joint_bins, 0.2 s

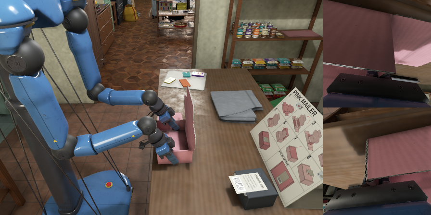R joints -14 -2 106 -5 -76 10, 522 -128 824, 49 3 -87, -6 100 0, 13. L joints -22 -1 103 -15 -71 26, 533 93 826, 57 3 -82, -6 100 0, 7. Torso joints 673. Base. Camera 504 -820 1571, -4 83 -56, 100 3 -2

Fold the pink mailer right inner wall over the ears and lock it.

127 128 128 127 129 128 17 128 128 128 128 128 128 72 128 128 128 128
